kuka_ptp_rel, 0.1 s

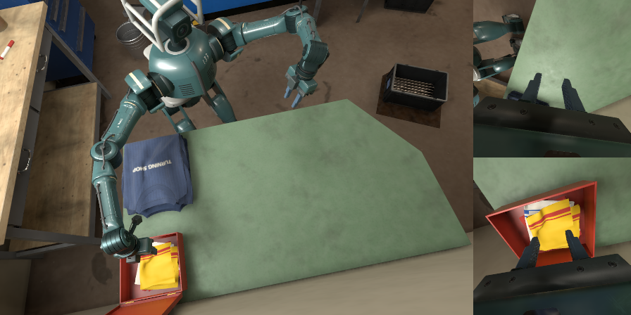R joints 110 50 -116 37 104 -86 16, 560 -566 934, 11 -7 -99, 51 86 -1, 50. L joints 116 42 -90 80 120 -102 -55, 483 198 1064, -5 -27 -96, 99 -17 -1, 40. Torso joints 275. Base. Camera 824 -266 1843, -34 18 -92, 63 77 -8

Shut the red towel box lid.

R: PTP_REL {A1 0.34, A2 -0.06, A3 0.24, A4 -0.59, A5 -0.14, A6 -0.45, A7 -1.03}
